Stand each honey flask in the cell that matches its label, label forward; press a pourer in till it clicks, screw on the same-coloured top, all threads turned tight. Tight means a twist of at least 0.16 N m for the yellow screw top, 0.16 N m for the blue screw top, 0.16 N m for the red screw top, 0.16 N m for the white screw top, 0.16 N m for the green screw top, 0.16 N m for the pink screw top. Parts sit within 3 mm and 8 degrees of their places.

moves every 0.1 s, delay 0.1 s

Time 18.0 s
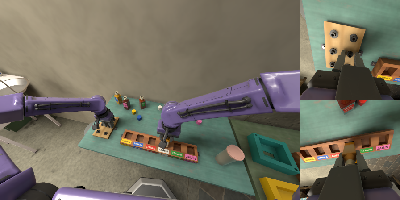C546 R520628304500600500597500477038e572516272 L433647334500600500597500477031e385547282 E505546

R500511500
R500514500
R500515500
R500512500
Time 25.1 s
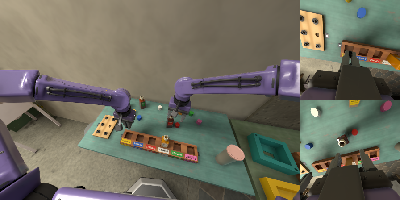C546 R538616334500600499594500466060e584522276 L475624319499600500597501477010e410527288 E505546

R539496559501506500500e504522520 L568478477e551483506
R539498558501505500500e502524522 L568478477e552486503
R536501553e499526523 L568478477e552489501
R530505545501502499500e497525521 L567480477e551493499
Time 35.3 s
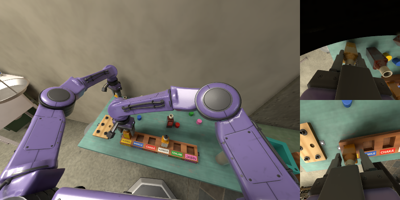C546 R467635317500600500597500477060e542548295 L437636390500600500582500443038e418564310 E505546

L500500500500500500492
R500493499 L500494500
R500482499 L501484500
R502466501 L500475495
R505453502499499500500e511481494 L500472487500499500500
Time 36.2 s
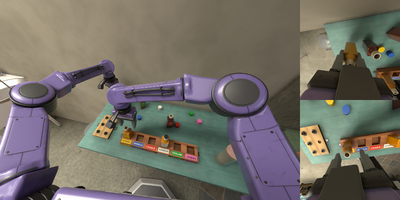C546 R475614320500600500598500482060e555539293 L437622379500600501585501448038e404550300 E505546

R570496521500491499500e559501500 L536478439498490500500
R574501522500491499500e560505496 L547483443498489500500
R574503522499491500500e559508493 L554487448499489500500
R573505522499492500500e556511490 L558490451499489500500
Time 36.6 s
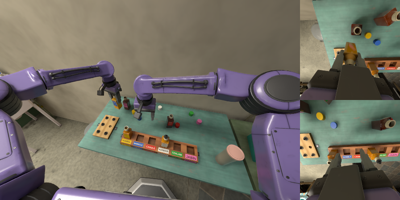C546 R497612328500600501600500492060e572539293 L448615359500600501591500458038e399542293 E505546

R569507520500494499500e550512488 L559492452499490499500
R564510518500497499500e542513488 L558494451499490499500
R550513514e531513490 L554497447499491500500
R531516508e518511495 L546501442500493500500
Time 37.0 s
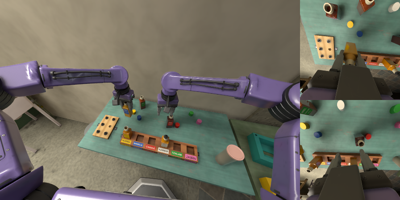C546 R525615336499600500600501500060e594545288 L471612339500600500596500472038e408531291 E505546

R514514504e508508499 L535508440
L522515442500498499500
L512521454499499499500
L506524473
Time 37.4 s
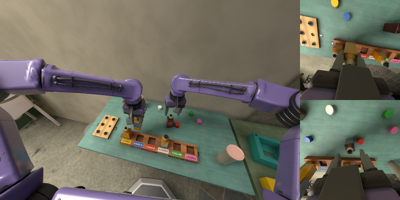C546 R531619338500600500600500500060e596547288 L483614320500600501597500477038e412526288 E505546

L503519489
L501511497
hold
R500500499
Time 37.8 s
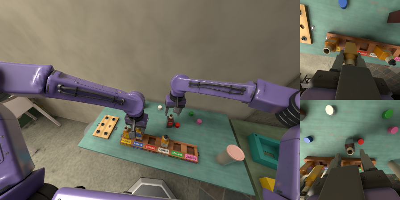C546 R531619338500600500600500500060e596547287 L485622312500600500597500477038e415525289 E505546

hold
hold
R500510500 L500507500
R500520500 L499513500
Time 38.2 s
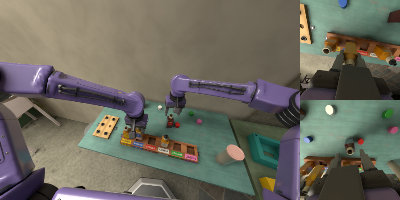C546 R531619338500600500600500500060e596547288 L485622313500600500597500477038e415525290 E505546

R500532500 L499515500e503507508
R500536500 L500511500
R500534500e500518507 L500509500
R500526499 L500508500
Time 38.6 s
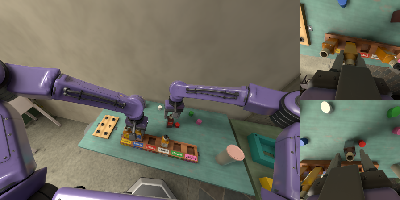C546 R531631338500600500600500500060e596553290 L485627312500600500597500477038e416528292 E505546

R500515500 L500511499
L500514499
L500515499
L500512500
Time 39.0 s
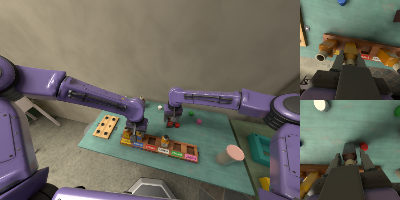C546 R531637338500600500600500500060e596555291 L484631312500600500597500477038e418529294 E505546

L500507500
hold
hold
R500500500500500500473 L500500500500500500511
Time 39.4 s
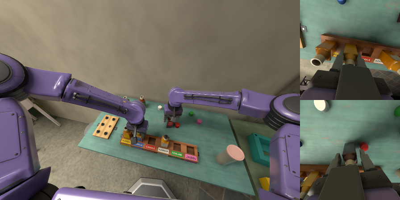C546 R531637338500600500600500500060e596555291 L484635312500600500597500477038e419530295 E505546

hold
hold
R500500499500500500492
L500498500
L500487500e494498495
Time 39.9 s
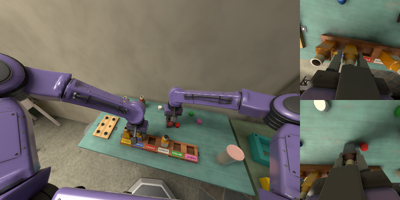C546 R531637338500600500600500500038e596555291 L484635312500600500597500477049e419530295 E505546

R500498500 L500474500e489493490
R500489500 L500462500e487489484
R498478499 L499458500e487487482
R492471494500502500500 L491466501e483492483
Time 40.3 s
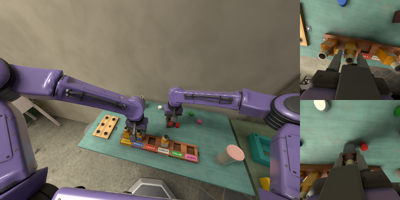C546 R531635338500600500600500500038e596554291 L484626312500600500597500477049e416527291 E505546

R483469487500504500500 L479479502e477498485
R467470476500508500500 L459491506e462507482
R454471466500511500500 L441498510e449515476
R449475456500513499500 L428504512e442524470
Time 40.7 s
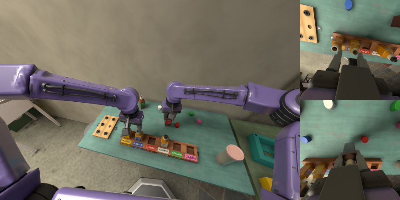C546 R525624333500600500600500495038e593547289 L477617314500600500597500477049e406526285 E505546

R451481450500513499500 L424509511e442532467
R459491450500509500500 L426518511e446540467
R468500456499505501500 L430528511e454545470
R481510471499502501500 L440541510e465546478
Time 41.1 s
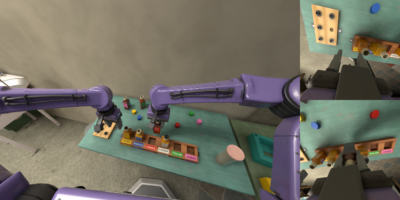C546 R506617314501600501598499478038e581536289 L447621319502600500597499477049e380542270 E505546

R491516486 L452549509e476541487
R497514496 L469547505e488527496
L485537502e496515503
R501501500 L495521500e501505505
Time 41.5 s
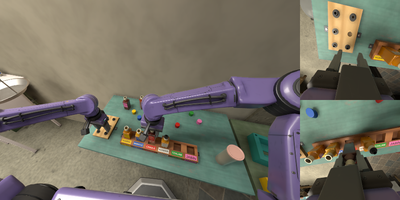C546 R502622308500600500597500477038e578536290 L431638321501600500597499477049e374554267 E505546

L499508500e501502503
Le500500500
hold
hold
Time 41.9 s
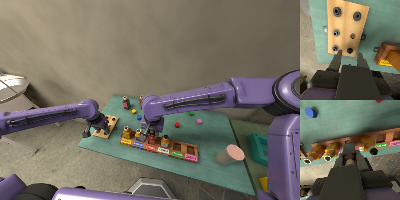C546 R502622308500600500597500477038e578536290 L430641322500600500597500477049e374554268 E505546

R500507500 L501506500500500500481
R500513501 L501512500
R500515501500501500500 L500516500
R500512501 L499514500
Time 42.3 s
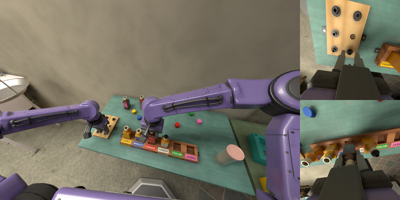C546 R502626308500600500597500477038e577538291 L430645322500600500597500477030e374554269 E505546

R500509500 L500509499
R501509499
R501511499e500508505
R500514499
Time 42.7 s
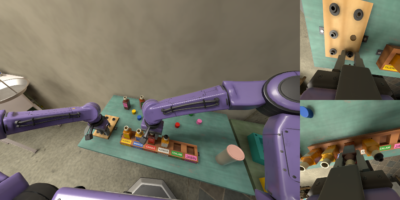C546 R502629309500600500597500477038e577539292 L430647321500600500597500477030e375555270 E505546

R500514500
R500512500
R500507500
hold
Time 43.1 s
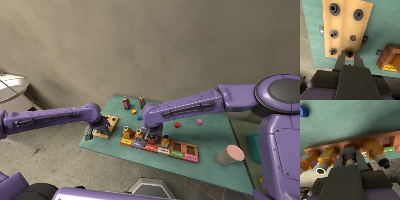C546 R502634308500600500597500477038e576542293 L430647321500600500597500477030e375555270 E505546

hold
hold
R500500500500500500512 L500500500500500500477
hold
hold
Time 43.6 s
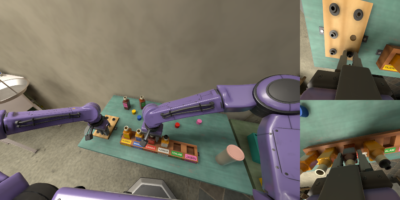C546 R502635308500600500597500476050e576542294 L430647321500600500597500477010e375555270 E505546

hold
R500494500 L500494500e498503497
R500482500 L500484500500500500496
R500469500e507487491 L504475499
R500459499e508483488 L511469497
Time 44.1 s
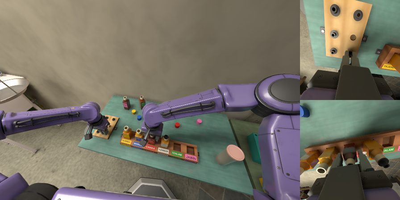C546 R502631308500600500597500476050e577539292 L430644321500600500597500477010e374555268 E505546

R501462502500497500500e508487489 L523464495
R503473508500494500500e506494494 L536458493
R506489520500483500500e507508503 L546454490
R509500536500469500500e509524512 L553453489
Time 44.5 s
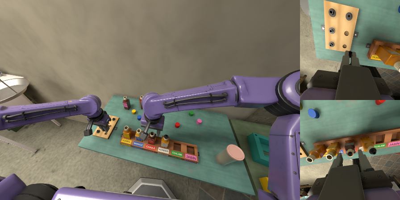C546 R502619310500600500598500480050e579536289 L438631320500600501597500477010e377548270 E505546

R512509547500454500500e509537517 L558458489
R513513552500444500500e507542517 L563467489
R514515552500439500500e506544515 L567476489
R513516551501437500500e501543514 L570483488
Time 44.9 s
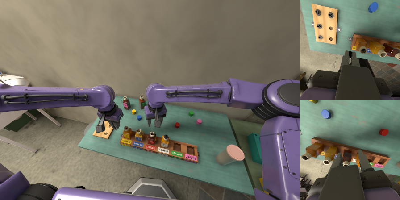C546 R507621327500600499591501541050e582551296 L462614315499600500597501477010e396528278 E505546

R513516550501437500500e497541512 L571489488
R512516550501438500500e492538510 L572493488
R513516552501438500500e487537509 L567498489
R514518557501438500500e479537509 L558502490
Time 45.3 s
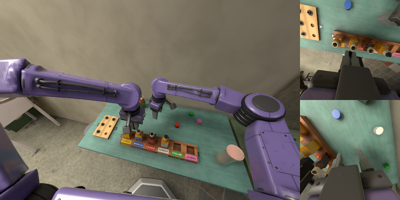C546 R511626344500600499542501591050e581563299 L484611311499600500597501477010e413522284 E505546

R514521560501448500500e471533509 L542508493
R514524560502467500500e461528507 L524514497e519502508
R511526549502484500500 L509514499e511504507
R507525531 L502509500
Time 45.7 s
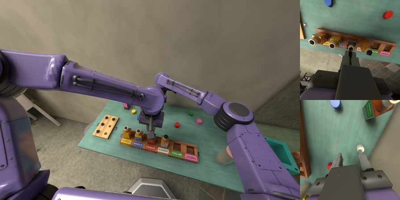C546 R517635368500600499474501597050e566577303 L502613308500600500597500477010e429521290 E505546

R503519514 L500503500
R501510505
R500503502
hold
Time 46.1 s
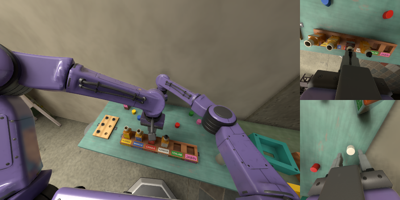C546 R519641374500600500472500596050e562580303 L502615308500600500597500477010e430521290 E505546

hold
hold
hold
R500510501 L500502500
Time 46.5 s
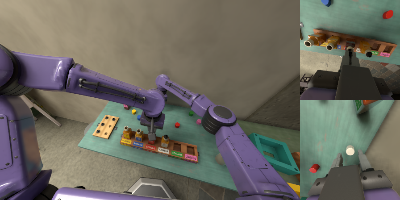C546 R518641374500600500472500596050e563580303 L502615308500600500597500477010e430521290 E505546

R500520501 L500505500
R500526501 L499509500
R501523501 L500511501
R501515500 L500512500
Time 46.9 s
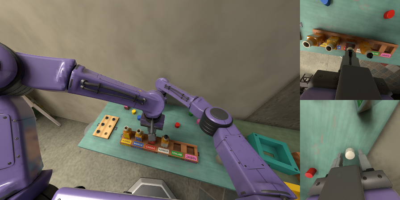C546 R519648374500600500472500596050e561582302 L502618308500600500597500477010e430522291 E505546

L500512500
L500515500
L500520500
L500521500
